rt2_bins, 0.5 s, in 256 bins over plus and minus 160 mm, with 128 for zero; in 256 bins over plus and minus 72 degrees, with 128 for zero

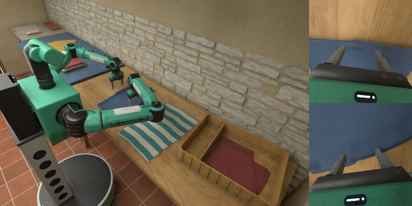R 570 -75 49, 0 0 -100, 100 0 0, 79. L 570 154 83, 1 0 -100, 100 -1 1, 81. Base. Camera -120 -947 915, 57 55 -62, 72 -70 4

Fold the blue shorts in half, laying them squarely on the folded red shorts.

0 128 129 108 128 128 128 71 126 111 92 127 128 128 74 128 128 128
